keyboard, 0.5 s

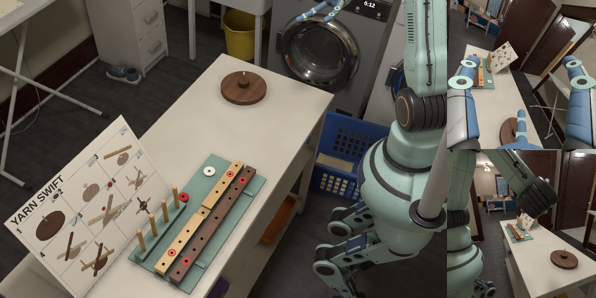R 256 749 1211, -85 7 -52, -52 0 85, 142, tips 0 -82 147, 71 41 147, -71 41 147. Base. Camera 1182, 0 76 65, 100 0 0

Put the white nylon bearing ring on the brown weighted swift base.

B 44 2 0.0
